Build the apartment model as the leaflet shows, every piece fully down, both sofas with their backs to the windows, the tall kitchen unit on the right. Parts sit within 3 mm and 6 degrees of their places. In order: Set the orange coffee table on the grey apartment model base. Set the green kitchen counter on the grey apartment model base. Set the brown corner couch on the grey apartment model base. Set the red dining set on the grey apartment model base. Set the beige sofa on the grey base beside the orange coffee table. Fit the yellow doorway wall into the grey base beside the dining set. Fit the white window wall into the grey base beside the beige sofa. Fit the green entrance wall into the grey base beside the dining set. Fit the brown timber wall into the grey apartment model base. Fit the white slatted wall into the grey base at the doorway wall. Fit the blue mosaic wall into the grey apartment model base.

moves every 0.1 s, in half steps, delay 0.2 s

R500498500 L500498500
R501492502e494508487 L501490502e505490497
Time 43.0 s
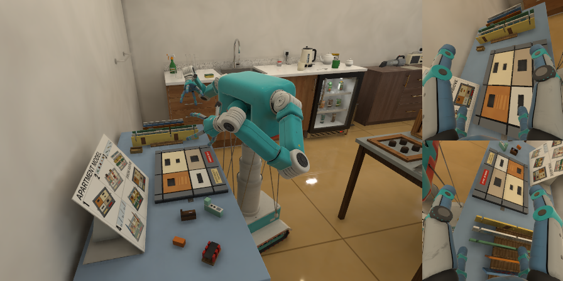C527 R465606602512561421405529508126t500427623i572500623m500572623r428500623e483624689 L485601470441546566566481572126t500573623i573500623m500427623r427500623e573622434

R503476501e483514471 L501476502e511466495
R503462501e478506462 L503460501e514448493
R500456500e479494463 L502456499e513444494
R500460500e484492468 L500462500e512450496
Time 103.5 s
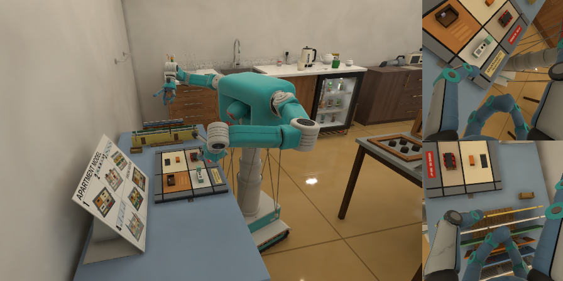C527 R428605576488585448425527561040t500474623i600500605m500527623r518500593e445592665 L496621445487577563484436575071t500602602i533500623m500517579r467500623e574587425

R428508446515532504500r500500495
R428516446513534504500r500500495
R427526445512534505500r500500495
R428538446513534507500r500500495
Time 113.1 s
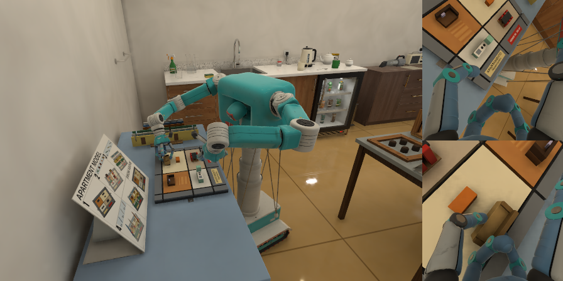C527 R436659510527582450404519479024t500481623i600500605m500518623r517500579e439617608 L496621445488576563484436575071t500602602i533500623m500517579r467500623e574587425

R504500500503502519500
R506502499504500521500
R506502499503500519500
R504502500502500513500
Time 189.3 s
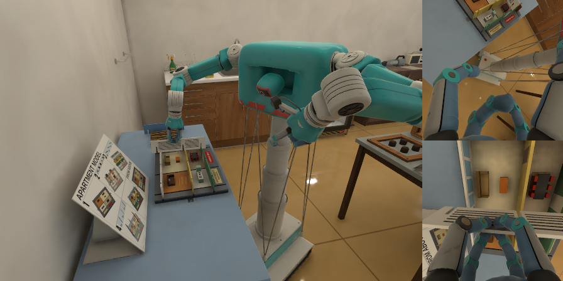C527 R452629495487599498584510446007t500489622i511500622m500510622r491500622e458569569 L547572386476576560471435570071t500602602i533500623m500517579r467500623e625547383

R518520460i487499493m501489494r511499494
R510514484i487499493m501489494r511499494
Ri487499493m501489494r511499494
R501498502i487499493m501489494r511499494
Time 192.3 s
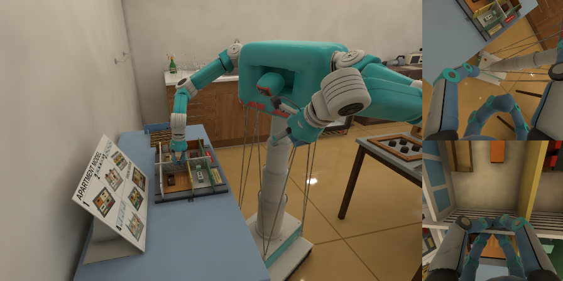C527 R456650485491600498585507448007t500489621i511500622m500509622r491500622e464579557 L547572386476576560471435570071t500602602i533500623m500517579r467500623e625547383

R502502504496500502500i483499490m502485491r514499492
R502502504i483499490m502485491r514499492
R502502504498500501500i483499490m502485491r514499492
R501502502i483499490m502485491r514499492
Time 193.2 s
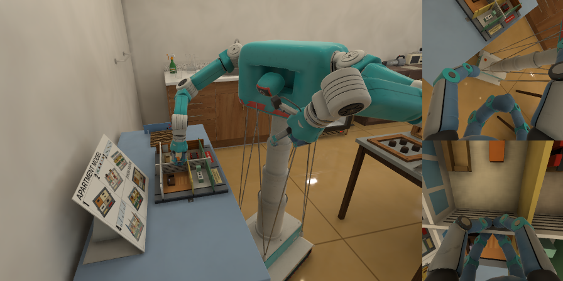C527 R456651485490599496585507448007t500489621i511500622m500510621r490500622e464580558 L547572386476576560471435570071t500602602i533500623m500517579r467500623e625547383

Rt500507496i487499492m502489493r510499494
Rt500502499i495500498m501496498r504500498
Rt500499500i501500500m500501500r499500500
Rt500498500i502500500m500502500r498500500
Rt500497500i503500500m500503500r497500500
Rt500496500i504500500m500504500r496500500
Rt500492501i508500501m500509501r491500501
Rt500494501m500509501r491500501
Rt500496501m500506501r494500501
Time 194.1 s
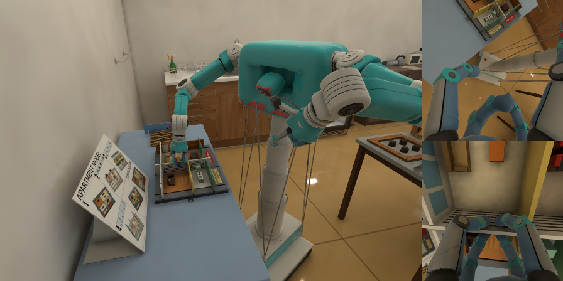C527 R456652485490599496585507448016t500484622i515500622m500514622r486500622e464580558 L547572386476576560471435570071t500602602i533500623m500517579r467500623e625547383

hold
hold
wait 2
R501476502
R499456507r499500500
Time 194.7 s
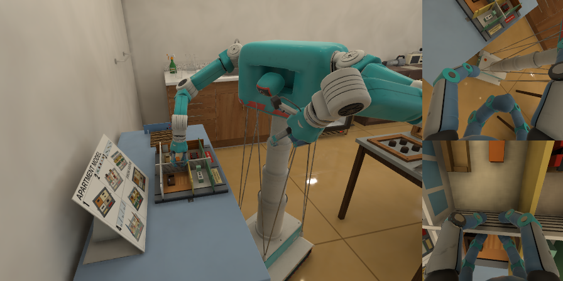C527 R456652485490599496585507448028t500479623i521500623m500521623r480500623e464580558 L547572386476576560471435570071t500602602i533500623m500517579r467500623e625547383

R489448532499500503500
R478450563
R468468588499500503500
R464488601499500503500
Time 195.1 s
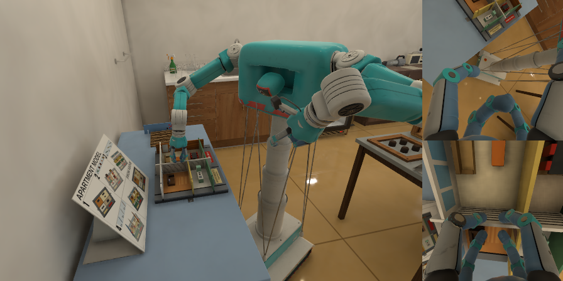C527 R454643489489599496585508448028t500479623i521500623m500521623r479500623e461575566 L547572385476576560471435570071t500602602i533500623m500517579r467500623e625547383

R461496605499500503500
R460498607499500503500
R461498605499500503500
R462498607500500504500e512450581
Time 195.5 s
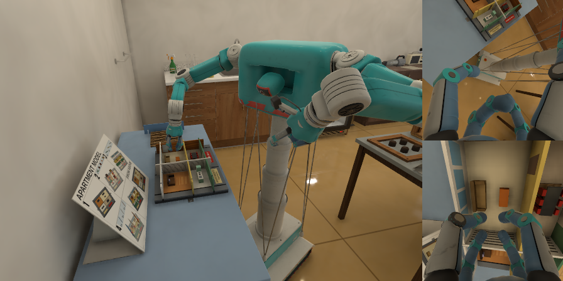C527 R446641511486599495585509448028t500479623i521500623m500521623r479500623e461569586 L547572386476576560471435570071t500602602i533500623m500517579r467500623e625547383

R461498605500500504500e515448575
R461498605499500503500
R459498606499500503500
R460496607500500504500
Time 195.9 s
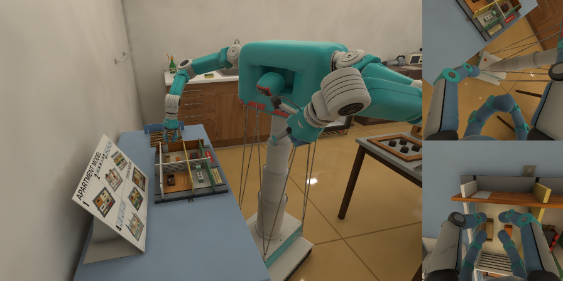C527 R437641533484599495584511447028t500479623i521500623m500521623r479500623e464558603 L547572386476576560471435570071t500602602i533500623m500517579r467500623e625547383

R460496607500500504500
R460498607500500504500
R459498606
R461498605499500503500
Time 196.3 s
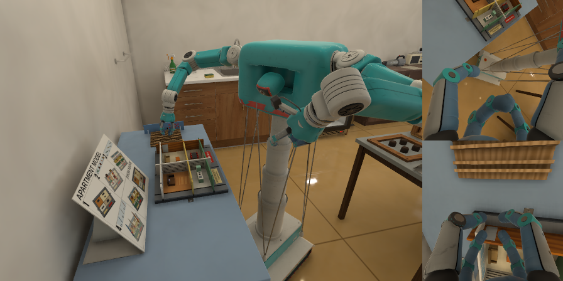C527 R428641556481598494584513447028t500479623i521500623m500521623r479500623e469548614 L547572386476576560471435570071t500602602i533500623m500517579r467500623e625547383

R459496606500500504500
R460496607500500504500
R460496607500500504500
R461498605500500504500
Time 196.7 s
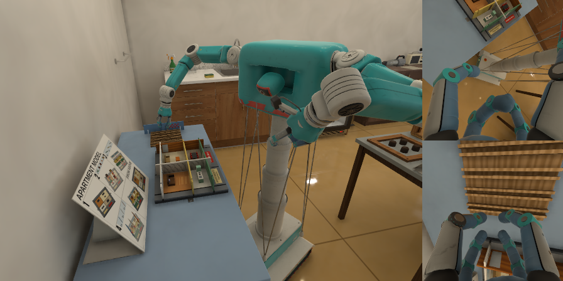C527 R419641579478597494584515447028t500479623i521500623m500521623r479500623e473542619 L547572386476576560471435570071t500602602i533500623m500517579r467500623e625547383

R463500599
R465502591499500503500
R476512568499500503500
R486522543
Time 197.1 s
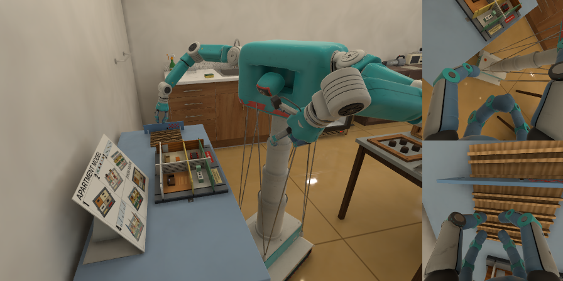C527 R410642601476597494583517447028t500479623i521500623m500521623r479500623e475543621 L547572386476576560471435570071t500602602i533500623m500517579r467500623e625547383

R495516521501500502500
R498504505
hold
hold
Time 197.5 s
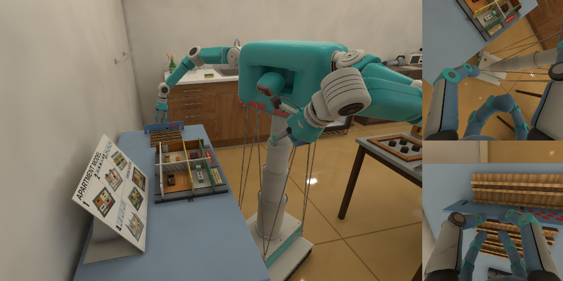C527 R407645609475597493583518447028t500479623i521500623m500521623r479500623e476547621 L547572386476576560471435570071t500602602i533500623m500517579r467500623e625547383

hold
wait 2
R499496498
hold
hold
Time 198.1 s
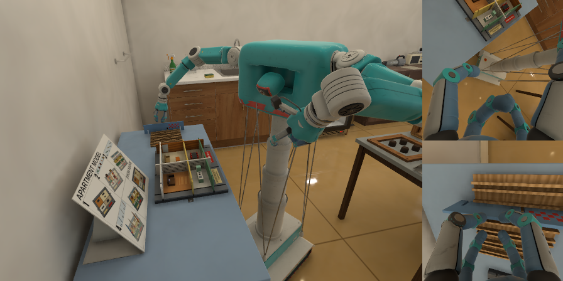C527 R407645609475597493583518447028t500479623i521500623m500521623r479500623e476547621 L547572386476576560471435570071t500602602i533500623m500517579r467500623e625547383

hold
R503512501
R502526504
R501530502
R501526502
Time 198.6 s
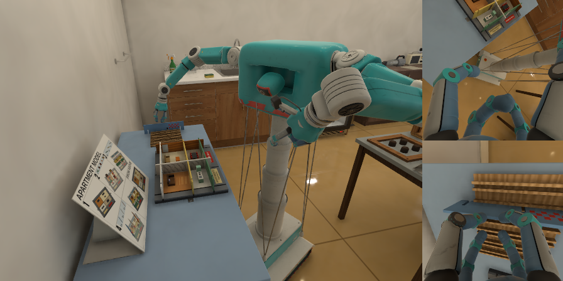C527 R407648609475597493583518447028t500479623i521500623m500521623r479500623e475550621 L548572386476576560471435570071t500602602i533500623m500517579r467500623e625547383

R503520501
R503514501
R501506502
hold
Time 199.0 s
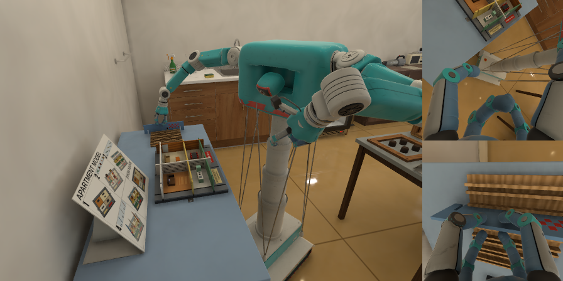C527 R407653609475597493583518447028t500479623i521500623m500521623r479500623e475554620 L547572386476576560471435570071t500602602i533500623m500517579r467500623e625547383

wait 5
R501498502
hold
hold
hold
Rt500504500i495500500m500496500r508500500
Rr510500500
Rt500504500i495500500m500496500r505500500
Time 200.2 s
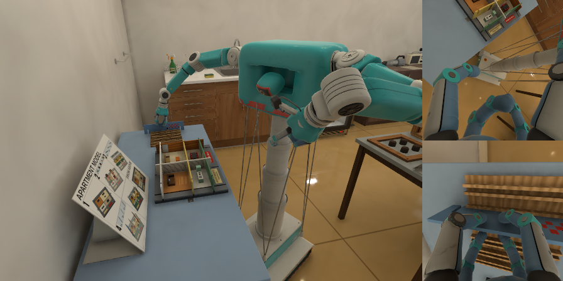C527 R407654609475597493583518447028t500479623i521500623m500521623r479500623e475554620 L547572386476576560471435570071t500602602i533500623m500517579r467500623e625547383

Rt500504500i495500500m500495500r505500500
Rt500504500i495500500
Rt500504500m500495500
Rt500505498i491500496m500492497r509500496
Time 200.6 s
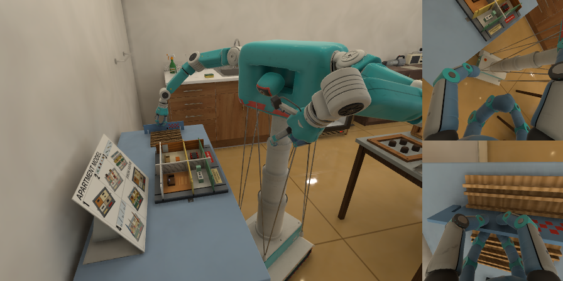C527 R407654609475597493583518447018t500485623i515500623m500516623r486500623e475554620 L547572386476576560471435570071t500602602i533500623m500517579r467500623e625547383

Rt500510494i483500490m500484491r518500490
Rt500511494i482500489m500484490r519500489
Rt500509495i485500491m500488492r515500491
Rm500488493
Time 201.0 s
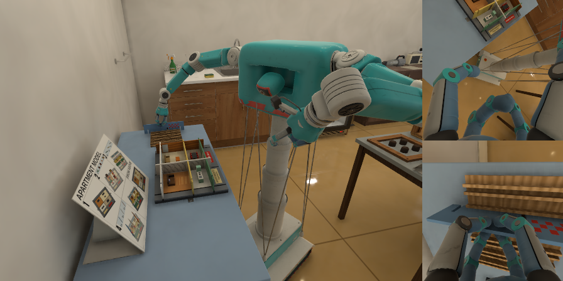C527 R407654609475597493583518447008t500489621i511500622m500510621r490500622e475555620 L547572386476576560471435570071t500602602i533500623m500517579r467500623e625547383

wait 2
R503480501
R502460499
R503438492
R509426478
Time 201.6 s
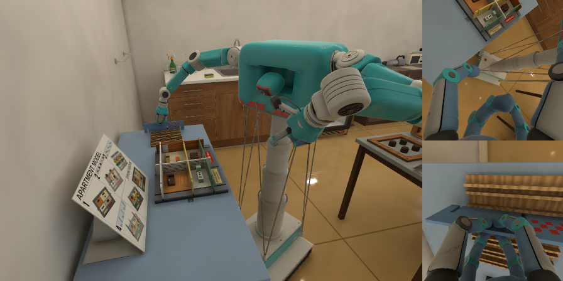C527 R407650609475596494583518447007t500489621i510500622m500510621r491500622e475551621 L547572386476576560471435570071t500602602i533500623m500517579r467500623e625547383

R517420453
R525428429
R530446413
R534464402
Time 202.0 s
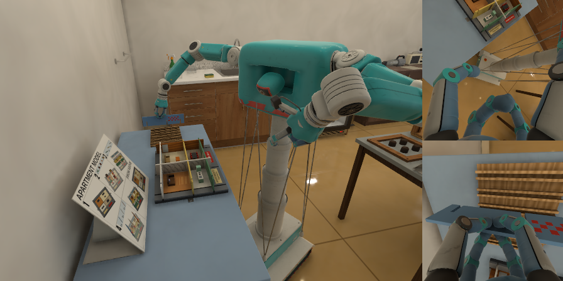C527 R410635599474596494583518447007t500489621i510500622m500510621r491500622e476535622 L547572386476576560471435570071t500602602i533500623m500517579r467500623e625547383

R536480399
R537488396
R539494395
R538498393
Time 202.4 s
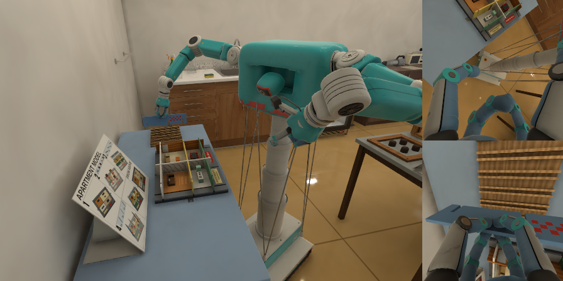C527 R418630578475597494583518447007t500489621i510500622m500510621r491500622e475533620 L547572386476576560471435570071t500602602i533500623m500517579r467500623e625547383

R536498394
R536498394e472546467
R537498396
R539498395i485499491m501489494r515499491
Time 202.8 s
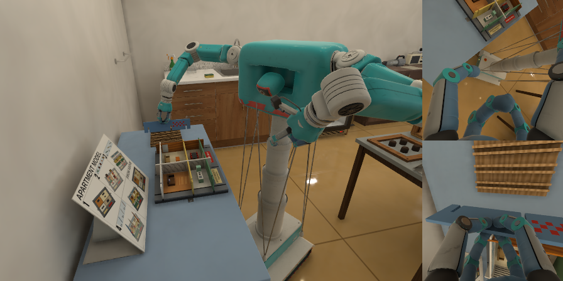C527 R426629555475597494583518447007t500489621i510500622m500510621r491500622e470542615 L547572386476576560471435570071t500602602i533500623m500517579r467500623e625547383

R539498395
R537498396500502500500
R537498396
R539498395
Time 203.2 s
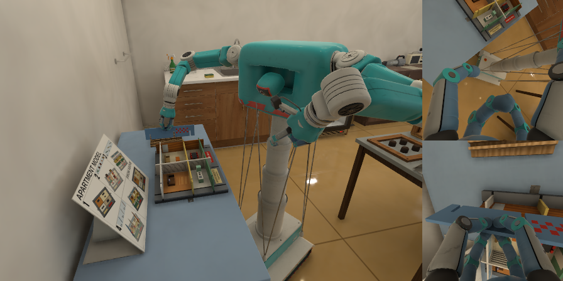C527 R434629532475597494582518446007t500489621i510500622m500510621r491500622e464555603 L547572386476576560471435570071t500602602i533500623m500517579r467500623e625547383

R537496396e478542412
R539496395
R537496396i485499491m501489494r515499491
R539498395i485499491m501489494r515499491
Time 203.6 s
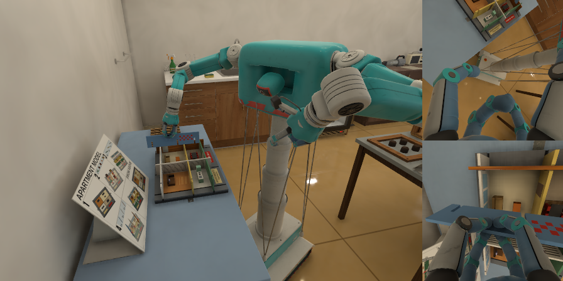C527 R442629509475597494582518446007t500489621i510500622m500510621r491500622e459565584 L547572386476576560471435570071t500602602i533500623m500517579r467500623e625547383

R539496395i485499491m501489494r515499491
R537496396i485499491m501489494r515499491
R537496396i485499491m501489494r515499491
R539496395500500500500i485499491m501489494r515499491
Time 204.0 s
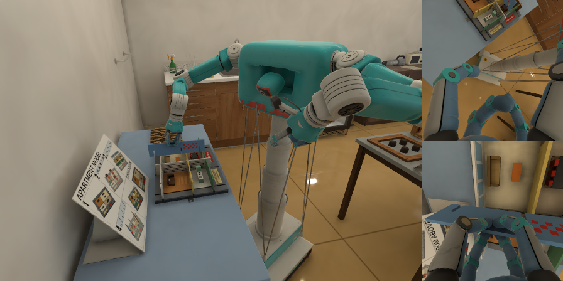C527 R450629487475597494582518446007t500489621i510500622m500510621r491500622e459572562 L547572386476576560471435570071t500602602i533500623m500517579r467500623e625547383

R539496395i485499491m501489494r515499491
R537496396i486499491m501489494r515499491
R536498402i486498491m501489494r515498491
R534500411i486498492m501489494r515498491
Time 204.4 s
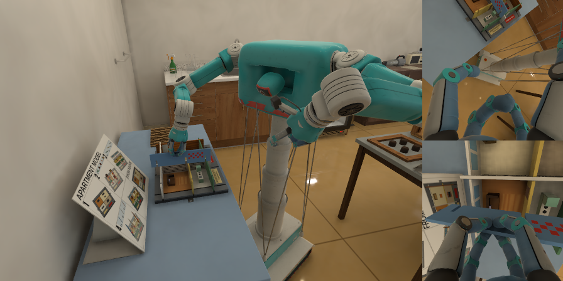C527 R459629464475597495582518446007t500489621i510500622m500510621r491500622e465573539 L547572386476576560471435570071t500602602i533500623m500517579r467500623e625547383

R526510436i485498492m501489494r515498491
R516520461i485498491m502489494r515498490
R507514483i485498491m502489494r515498490
Ri485498491m502489494r515498490
